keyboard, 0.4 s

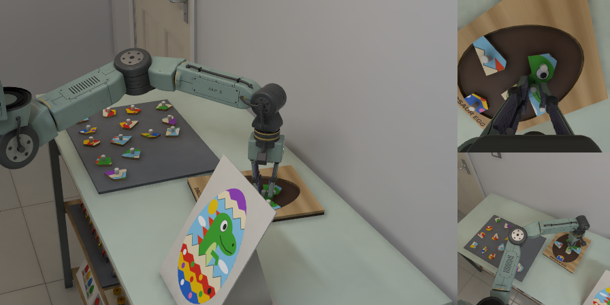R 108 910 1508, 0 100 0, 98 0 -19, 20. Base. Camera 1766, 1 47 88, 100 -2 0

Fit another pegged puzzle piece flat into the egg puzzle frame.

> a2 r20 z7
